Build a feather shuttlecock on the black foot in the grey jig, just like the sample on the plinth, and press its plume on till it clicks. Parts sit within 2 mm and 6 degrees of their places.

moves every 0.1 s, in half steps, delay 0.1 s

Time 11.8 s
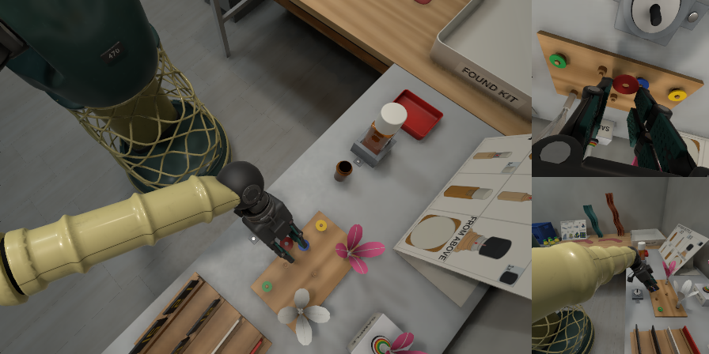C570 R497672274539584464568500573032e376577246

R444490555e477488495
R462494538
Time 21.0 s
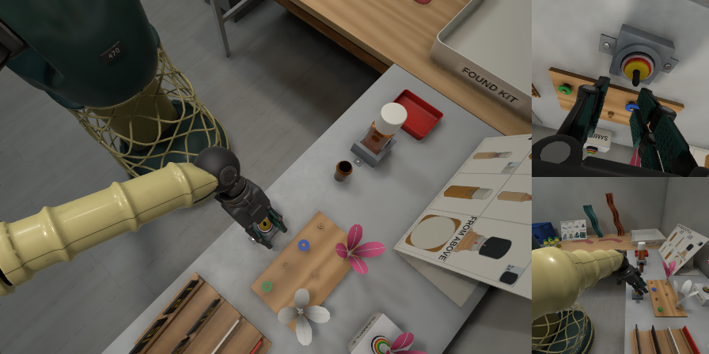C570 R490675274539585464568500573039e370577244

R488502401e445514481
R488506403e450514484
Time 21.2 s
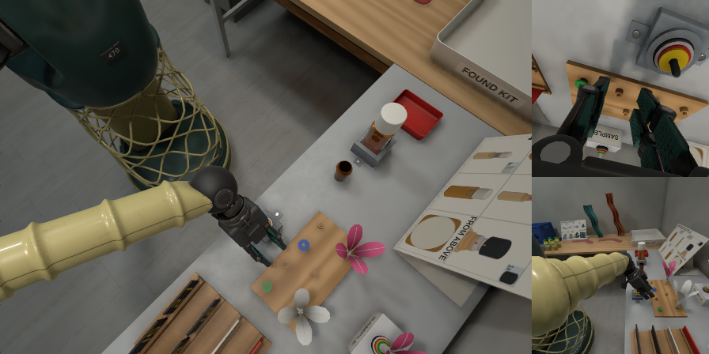C570 R488675263538585464568500573039e364578242

R492508410e458514486
R500514428
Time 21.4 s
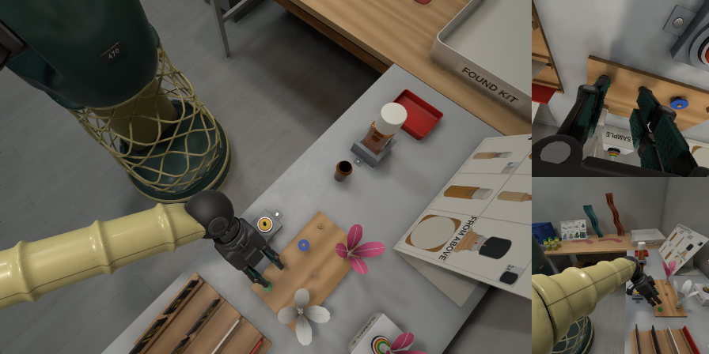C570 R487676253539585464568500573039e359580240

R512522456
R516524477
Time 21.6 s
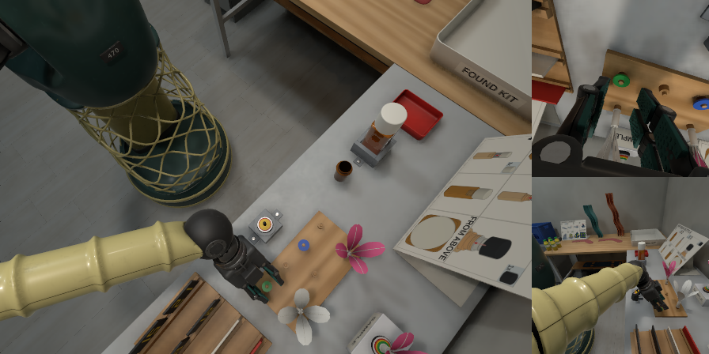C570 R488678247539585464568500573039e360581240

R511520490
R505514497
